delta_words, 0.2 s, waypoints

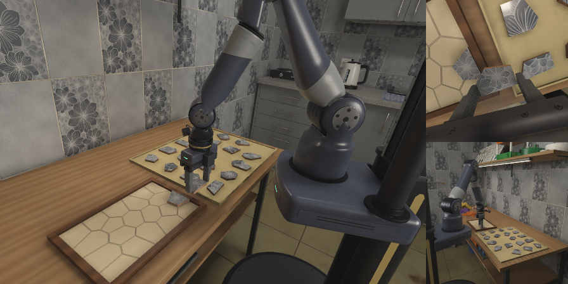R -12 413 607, 0 100 1, 62 -1 78, 68. Base. Camera 479, 3 41 91, 100 -8 0

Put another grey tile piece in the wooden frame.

R left 15 down 7 near 44 tipaway 0 close 6 B500500500
